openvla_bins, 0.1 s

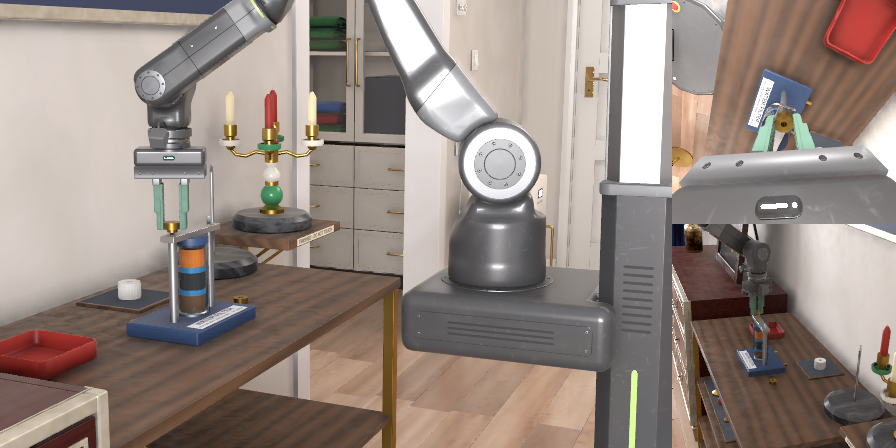R -265 -3 1614, -1 98 18, -100 0 -5, 25. Base. Camera 476, 0 -98 -18

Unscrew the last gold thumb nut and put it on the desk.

128 128 128 128 88 121 0 128 128 128
